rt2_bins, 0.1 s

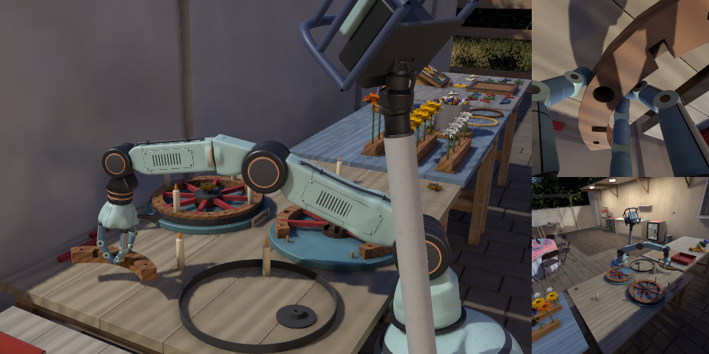R 643 228 79, 8 11 -99, -10 99 10, 22, tips 0 -42 147, 6 5 146, -5 5 146. Base. Camera -299 1152 753, 46 -82 -34, -87 -49 1

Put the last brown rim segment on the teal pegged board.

0 119 116 142 128 132 104 221 128 128 128 128 128 128 128 128 128 128 128 128
